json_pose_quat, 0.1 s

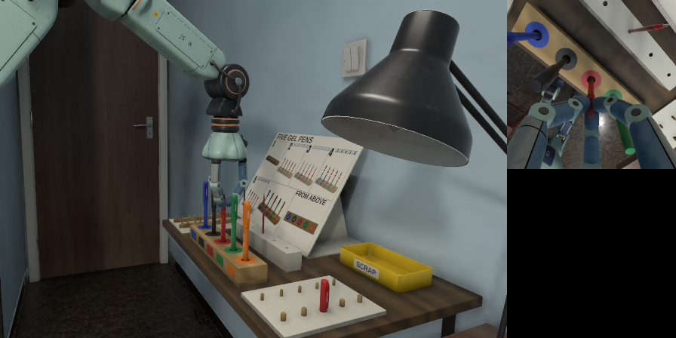R 480 -12 130, 0 1 -100, 0 -100 -1, 4, tips 0 -11 146, 8 5 146, -8 5 146. Base. Camera 31 -698 309, 60 79 -13, 79 -61 2
{"arm": {"position": [0.480, -0.012, 0.130], "rotation": [0.005, -1.000, 0.001, 0.002], "gripper": 0.004, "thumb": [0.000, -0.011, 0.146], "index": [0.008, 0.005, 0.146], "middle": [-0.008, 0.005, 0.146]}, "base": [0.000, 0.000, 0.000]}

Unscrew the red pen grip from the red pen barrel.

{"arm": {"position": [0.480, -0.012, 0.131], "rotation": [0.004, -0.972, -0.236, 0.003], "gripper": 0.000, "thumb": [0.000, 0.001, 0.141], "index": [-0.005, -0.003, 0.137], "middle": [0.005, -0.003, 0.138]}}
